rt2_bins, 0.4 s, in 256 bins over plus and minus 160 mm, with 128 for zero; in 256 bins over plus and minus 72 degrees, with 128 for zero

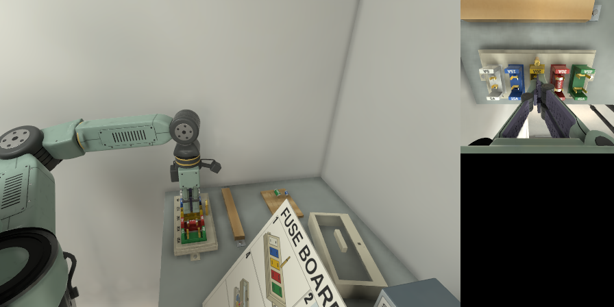R 578 177 60, 0 0 -100, -42 -91 0, 0. Base. Camera 336 -334 524, 53 71 -46, 81 -59 2

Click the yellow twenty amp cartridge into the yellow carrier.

0 133 126 155 128 128 127 229 128 128 128
